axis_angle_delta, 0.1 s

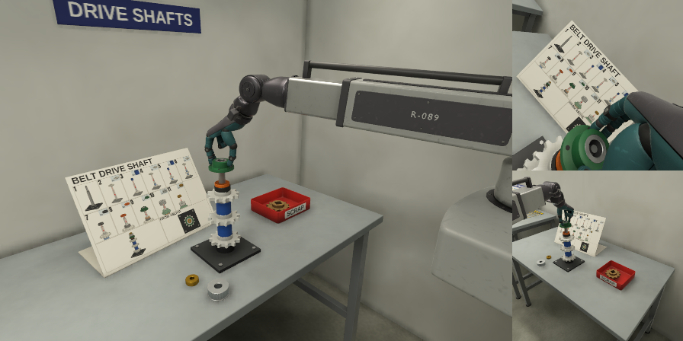R 670 311 302, 0 -1 -100, 89 45 0, 43, tips 15 19 122, 24 76 123, 6 78 123, -8 29 65, -17 31 56. Base. Camera -82 680 560, 79 -51 -33, -55 -84 -1

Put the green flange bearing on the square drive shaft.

position: 0.0 0.0 -1.2; gripper: 2.8; thumb: 0.2 2.2 -0.6; index: -0.1 -1.2 -0.2; middle: 0.0 -1.1 -0.3; ring: 0.0 0.0 -0.1; little: 0.1 0.0 0.1
base: 0.0 0.0 0.0
